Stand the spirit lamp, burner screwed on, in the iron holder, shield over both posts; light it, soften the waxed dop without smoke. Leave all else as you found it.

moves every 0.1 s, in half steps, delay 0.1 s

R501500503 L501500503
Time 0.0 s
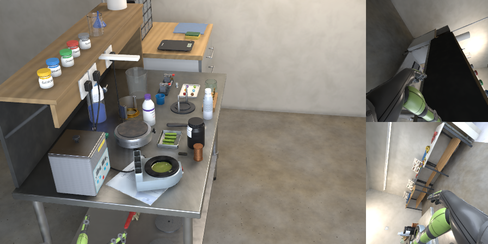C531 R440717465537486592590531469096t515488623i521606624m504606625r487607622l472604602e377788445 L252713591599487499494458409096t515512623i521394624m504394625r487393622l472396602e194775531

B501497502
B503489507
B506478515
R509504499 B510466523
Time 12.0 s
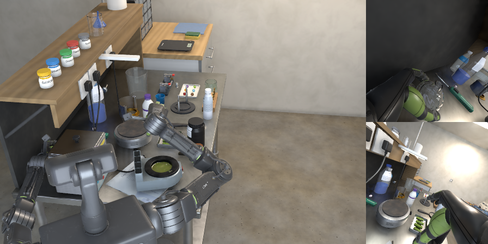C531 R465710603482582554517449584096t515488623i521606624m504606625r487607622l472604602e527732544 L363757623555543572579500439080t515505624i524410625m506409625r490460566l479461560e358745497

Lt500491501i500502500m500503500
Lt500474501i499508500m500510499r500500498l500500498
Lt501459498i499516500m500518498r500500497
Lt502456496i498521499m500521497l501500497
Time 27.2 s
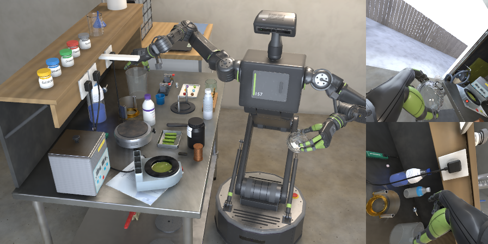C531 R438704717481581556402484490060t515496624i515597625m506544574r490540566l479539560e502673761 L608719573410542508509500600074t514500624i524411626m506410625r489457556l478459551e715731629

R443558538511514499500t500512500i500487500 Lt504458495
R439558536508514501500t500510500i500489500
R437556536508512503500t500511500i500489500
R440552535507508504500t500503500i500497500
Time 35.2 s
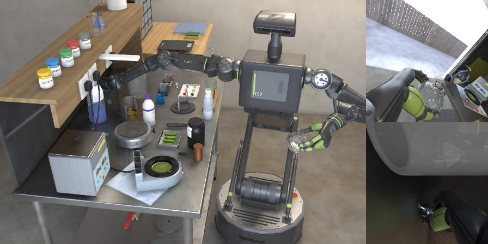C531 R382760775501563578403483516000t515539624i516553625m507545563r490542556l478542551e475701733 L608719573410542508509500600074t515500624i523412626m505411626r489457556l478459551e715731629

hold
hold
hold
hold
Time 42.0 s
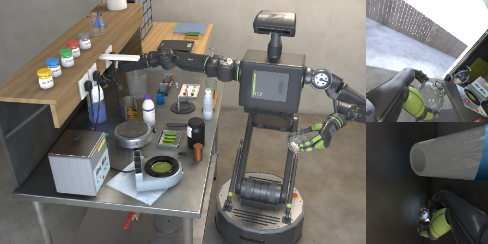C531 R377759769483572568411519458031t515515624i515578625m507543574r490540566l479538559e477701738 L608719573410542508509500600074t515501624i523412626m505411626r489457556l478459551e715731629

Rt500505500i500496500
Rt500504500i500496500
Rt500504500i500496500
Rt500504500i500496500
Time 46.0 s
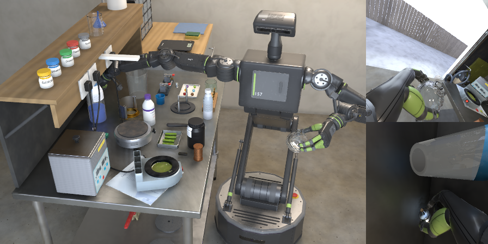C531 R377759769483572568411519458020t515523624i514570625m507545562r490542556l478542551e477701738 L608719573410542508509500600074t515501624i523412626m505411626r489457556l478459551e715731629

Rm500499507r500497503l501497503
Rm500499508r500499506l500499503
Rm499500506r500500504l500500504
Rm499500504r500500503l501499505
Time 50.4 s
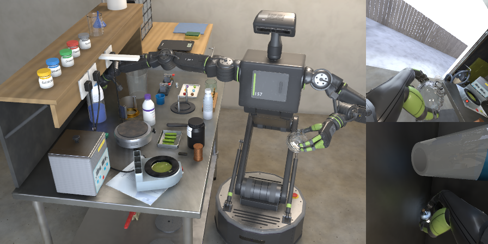C531 R377760770483572568411519458016t516525624i515567625m506544563r490542556l478542551e477702738 L608719573410542508509500600074t515501624i523412626m505411626r489457556l478459551e715731629

hold
Lt504459495
hold
hold
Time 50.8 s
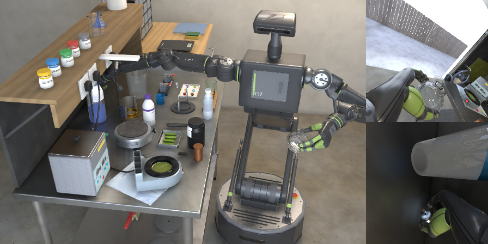C531 R377760770483572568411519458016t516525624i515567625m506544563r490542556l478542551e477702738 L608719573410542508509500600074t515501624i523412626m505411626r489457556l478459551e715731629

hold
hold
hold
hold
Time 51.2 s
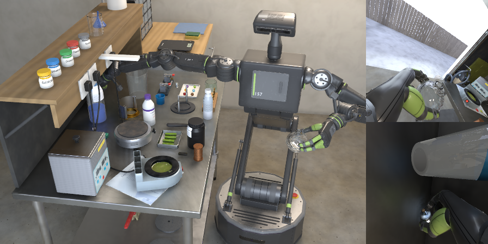C531 R377760770483572568411519458016t516525624i515567625m506544563r490542556l478542551e477702738 L608719573410542508509500600074t516501624i523412626m505411626r489457556l478459551e715731629

hold
hold
R503486497
R503474497
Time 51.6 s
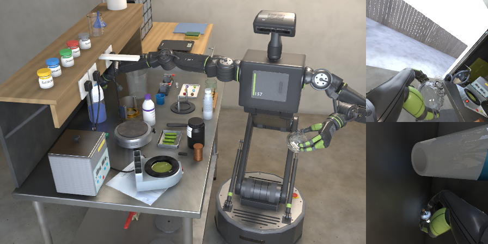C531 R377760769483572568411519458016t516525624i515567625m506544563r490542556l478542551e477701739 L608719573410542508509500600074t516501624i523412626m505411626r489457556l478459551e715731629

R505464497
R507462498
R507474498
Lt502459495m501521496
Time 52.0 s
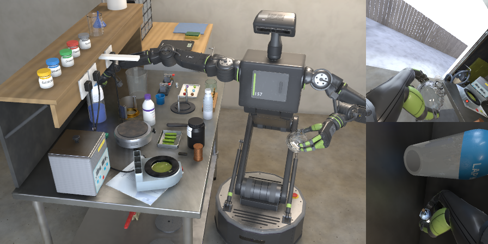C531 R377753769483572568411519458016t516525624i515567625m506544563r490542556l478542551e479698741 L608719573410542508509500600074t516501624i523412626m505411626r489457556l478459551e715731629

R501498498
hold
hold
R524488485497504503500 L472490489500506500500
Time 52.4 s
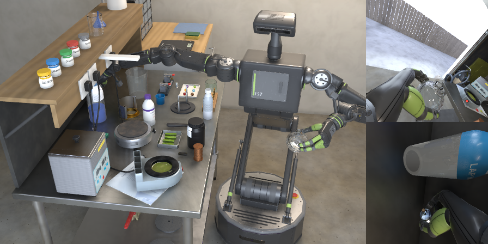C531 R377753769483572568411519458016t516525624i515567625m506544563r490542556l478542551e479698742 L608719574410543508509500600074t515501624i524412626m506411626r489457556l478459551e715731629

R548480470492506504500 L442480478500510500500
R561474462492508506500r500501500 L424474474500514500500
R563476456492508504500t501511498i501490498 L418474474500514500500
R565476450492510504500t501513497i501488497 L413472475500516500500
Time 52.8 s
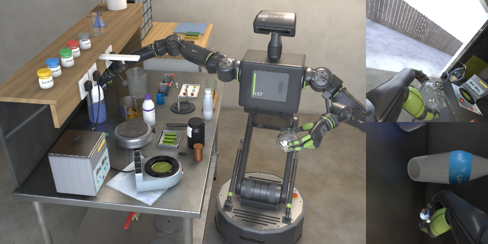C531 R388749762484575565409514461016t516525624i515567625m506544563r490543556l478542551e488684752 L593714569411543516518500598074t515501624i524412626m506411626r489457556l478459551e699736614

R570476443490510505500t501515497i502485496 L413472475500516500500
R573472434490510505500t501516496i502483495 L415472476500514500500
R574468430490512505500t501518495i503481494 L419472477500514500500
R573464428490512505500 L443480483500510500500
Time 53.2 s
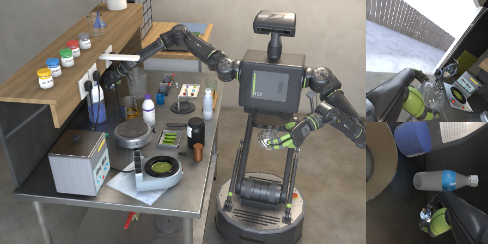C531 R401745750485578561406508466015t516526624i515567625m506544563r490543556l478542551e495677756 L576709566414543526529500596074t515501624i524412626m506411626r489457556l478459551e684735604

R571458427491512503500 L478490490
R571454427491512503500
R572452429490510505500
R572454429488510504500
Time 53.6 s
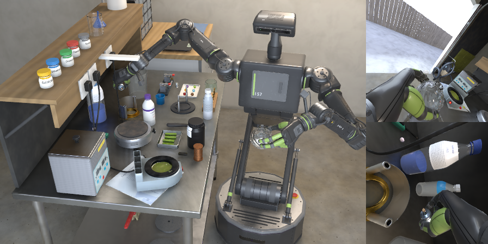C531 R416736734486581556404502474015t516526624i515567625m506544563r490543556l478542551e501670759 L571708564415543529532500595074t515501624i524412626m506411626r489457556l478459551e676733600

R572456429489512502500
R572456429489512502500
R573452434489510502500 Lt504459495m500521496
R574448436487510502500
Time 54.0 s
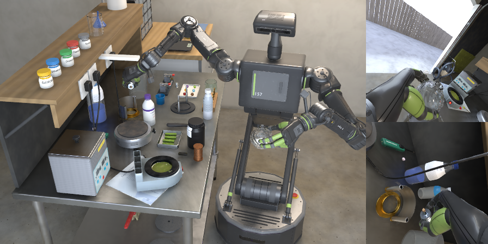C531 R432726717487586549402495481015t516526624i515567625m506544563r490543556l478542551e505666759 L571708564414543528532500595074t515501624i524412626m506411626r489457556l478459551e676734600

R574446436487510502500
R572444436485508501500
R568444436484504499500
R560446440479498495500e496506501
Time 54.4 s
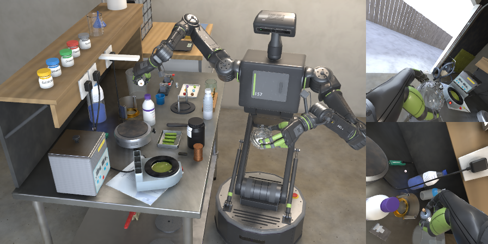C531 R445716704487590541401492487015t516526624i515567625m506544563r490543556l478542551e506664758 L571708564414543528531500595074t515501624i524412626m506411626r489457556l478459551e676734600

R553450444475492494500e497516509
R542458451472486490500
R533466458470480488500
R525470464470476488500m500501500
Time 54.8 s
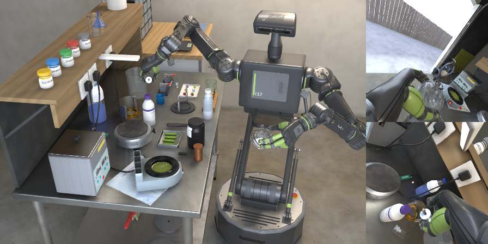C531 R455707692489597523402494481015t516526624i515567625m506544563r490543556l478542551e505666760 L571708564414543528531500595074t515501624i524412626m506411626r489457556l478459551e676734600

R522474467472476490500t501515496i503484495
R520478467472476489500t500509498i501490498
R518482466472474489500t500507498i501492498
R518482466474474489500
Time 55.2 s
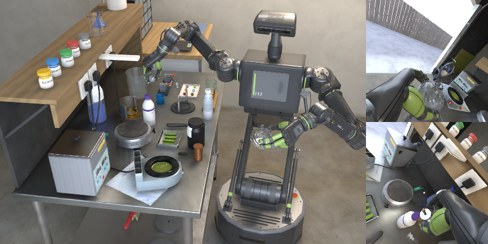C531 R460703684495600501407496464016t515526624i515567625m506545563r490543556l478542551e505674764 L571708564414543528531500595074t515501624i524412626m506411626r489457556l478459551e676734600

R518482466474474489500
R518484466475474487500
R518486466475474487500
R520488465477474488500
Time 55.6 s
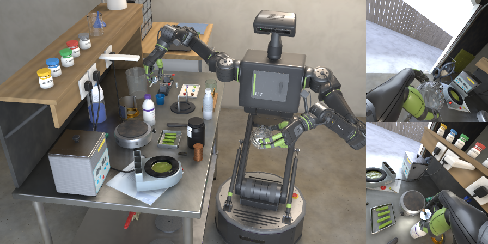C531 R464700676505598482415495448016t515525624i516567625m506545563r490543556l478542551e503682766 L571708564414543528531500595074t515501624i524412626m506411626r489457556l478459551e676734600

R522488461477472488500
R524490460477472488500
R527492458477472488500
R530494455477472486500
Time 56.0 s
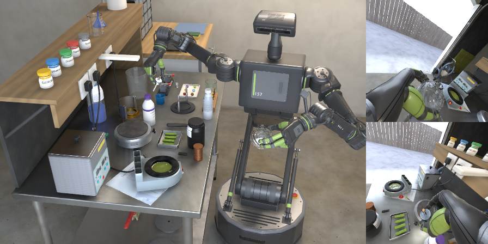C531 R469698667519593468427492432016t515525624i516567625m506545563r490543556l478542551e499690764 L571708564414543528531500595074t515501624i524412626m506411626r489457556l478459551e676734600

R533494452479472487500
R540496444480472485500
R550498434480472485500
R559502425484472486500
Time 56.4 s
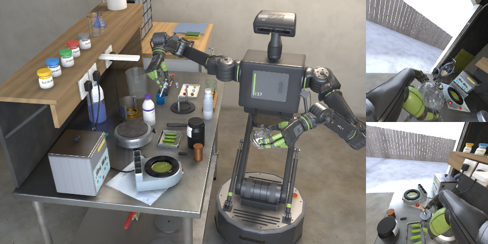C531 R478697654539583459443486419016t515525624i516567625m506545563r490543556l478542551e491696758 L571708564414543528531500595074t515501624i524412626m506411626r489457556l478459551e676734600

R565502421489474488500
R568504417494476487500t501509498
R572502417494478487500
R572500419495482490500 L502498501
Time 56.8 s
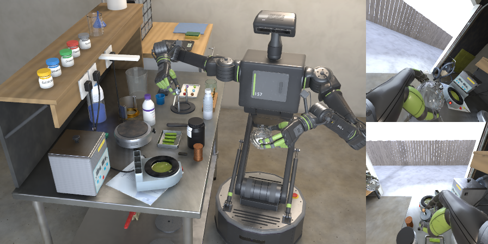C531 R490698638552577462456486411016t515525624i516567625m506545563r490543556l478542551e483697749 L571708564414543528531500595074t515501624i524412626m506411626r489457556l478459551e676734600

R571500421496482492500t501511498i501490498
R574496419496484492500t501509498i501492498
R574494419497484491500t501508499
R551494443498490493500i501491498
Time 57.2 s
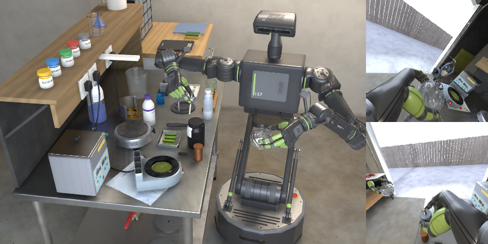C531 R506698621561572468468486406016t516525624i515567625m506545563r490543556l478542551e474699730 L571708564414543528531500595074t515501624i524412626m506411626r489457556l478459551e676734600

R525496477
Rt501510498
Rt501508498i501492498
Rt500508498
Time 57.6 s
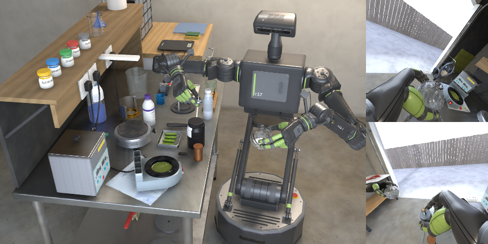C531 R511697616564571469470486406016t516525624i515567625m506545563r490543556l478542551e471701720 L571708564414543528531500595074t515501624i524412626m506411626r489457556l478459551e676734600

hold
hold
R501500503 L503498499
hold
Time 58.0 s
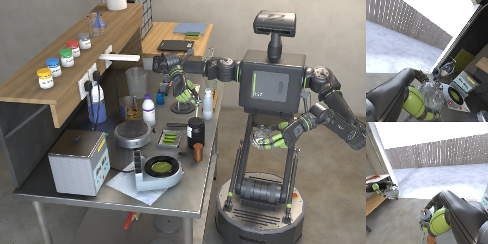C531 R510697615564571469470486406016t515525624i515567625m506545563r490543556l478542551e471701720 L571708564414543528531500595074t515501624i524412626m506411626r489457556l478459551e676734600

L504498501
hold
hold
B500500499
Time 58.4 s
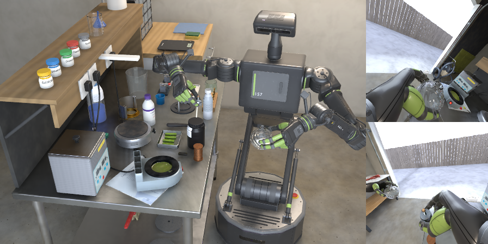C531 R510698616564571469470486406016t515525624i515567625m506545563r490543556l478542551e471701720 L571708564414543528531500595074t515501624i524412626m506411626r489457556l478459551e676734600

B500500495
B499501487
B498502478
B497503469
